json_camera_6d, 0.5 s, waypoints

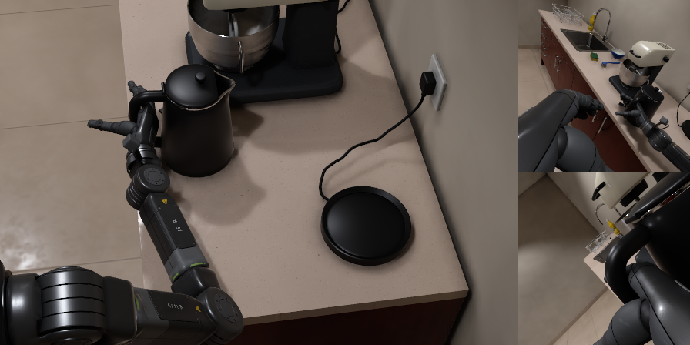R -295 -137 1757, -76 -45 46, 63 -67 38, 96, tips 15 -12 123, 21 106 124, 4 106 125, -13 107 122, -28 104 102. L -570 -94 1392, 78 45 44, -9 77 -63, 96, tips 15 12 123, 21 -106 124, 4 -106 125, -13 -107 122, -28 -104 102. Camera 1445, 3 -61 -79
{"right": {"position": [-0.295, -0.137, 1.757], "rotation": [-0.141, -0.586, -0.798, 0.631, -0.674, 0.384], "gripper": 0.096, "thumb": [0.015, -0.012, 0.123], "index": [0.021, 0.106, 0.124], "middle": [0.004, 0.106, 0.125], "ring": [-0.013, 0.107, 0.122], "little": [-0.028, 0.104, 0.102]}, "left": {"position": [-0.570, -0.094, 1.392], "rotation": [0.625, -0.446, -0.641, -0.091, 0.774, -0.626], "gripper": 0.096, "thumb": [0.015, 0.012, 0.123], "index": [0.021, -0.106, 0.124], "middle": [0.004, -0.106, 0.125], "ring": [-0.013, -0.107, 0.122], "little": [-0.028, -0.104, 0.102]}}

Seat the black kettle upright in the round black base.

{"right": {"position": [-0.299, -0.140, 1.761], "rotation": [-0.179, -0.577, -0.796, 0.537, -0.736, 0.412], "gripper": 0.096, "thumb": [0.015, -0.012, 0.123], "index": [0.021, 0.106, 0.124], "middle": [0.004, 0.106, 0.125], "ring": [-0.013, 0.107, 0.122], "little": [-0.028, 0.104, 0.102]}, "left": {"position": [-0.570, -0.095, 1.392], "rotation": [0.625, -0.445, -0.642, -0.091, 0.775, -0.626], "gripper": 0.096, "thumb": [0.015, 0.012, 0.123], "index": [0.021, -0.106, 0.124], "middle": [0.004, -0.106, 0.125], "ring": [-0.013, -0.107, 0.122], "little": [-0.028, -0.104, 0.102]}}
